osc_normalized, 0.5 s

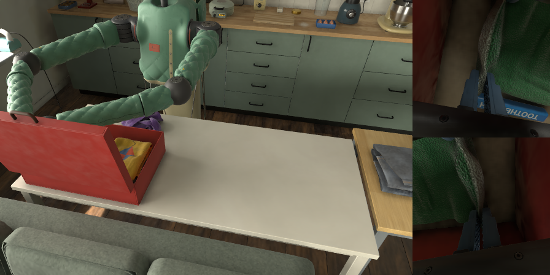R 937 -279 856, -3 0 -100, 100 9 -3, 7. L 928 -173 857, -3 0 -100, -100 -9 3, 10. Base. Camera 1666 560 1739, -76 -16 -64, -21 98 1

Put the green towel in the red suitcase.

[0.018, 0.006, -0.014, -0.010, -0.016, -0.001, 0.92, 0.011, 0.002, -0.012, 0.003, 0.000, -0.002, 0.89, 0.000, 0.000, 0.000]
